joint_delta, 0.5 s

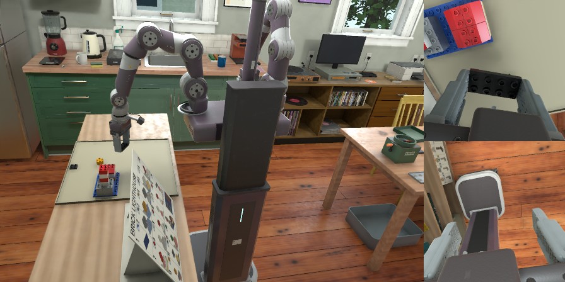R joints -4 -2 15 133 0 33 4, 303 -172 303, 0 0 -100, 0 -100 0, 94. L joints 89 9 54 97 1 19 -32, 66 496 160, 1 0 -100, 86 -51 0, 63. Torso joints 866. Base. Camera -1125 496 866, 82 -28 -50, -28 -96 8

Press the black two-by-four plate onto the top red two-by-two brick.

R499500500500499500501500 L644595415372486616584490 B500500500
